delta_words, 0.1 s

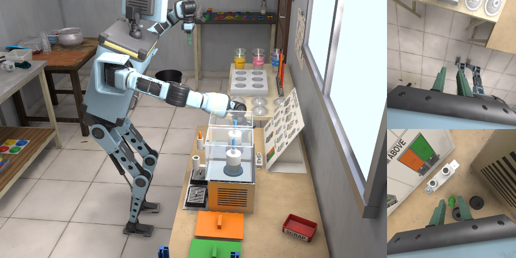R 227 1040 1615, 20 97 -16, -60 0 -80, 29. L -44 690 2255, 0 100 0, -13 0 -99, 25. Base. Camera 1109, -2 50 87, 100 3 0

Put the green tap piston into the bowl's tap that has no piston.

R near 1 close 29 L right 0 B500500500
